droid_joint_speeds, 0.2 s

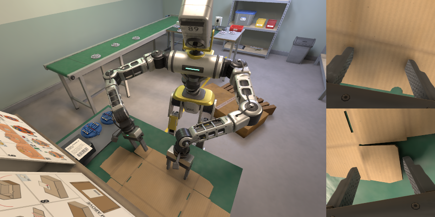R joints 73 49 -86 92 94 -62 52, 490 -165 30, 9 41 -91, -20 -88 -42, 68. L joints 82 17 -96 74 75 -71 47, 547 50 17, 21 -5 -98, -23 -97 0, 81. Torso joints 406. Base. Camera 906 131 730, -70 -27 -66, -34 94 -3

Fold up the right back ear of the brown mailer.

[-0.06, 0.14, -0.01, 0.01, 0.31, 0.32, -0.29, 0.47, 0.00, 0.00, 0.00, 0.00, 0.00, 0.00, 0.00, 0.26, 0.001, 0.000, 0.000, 0.00]
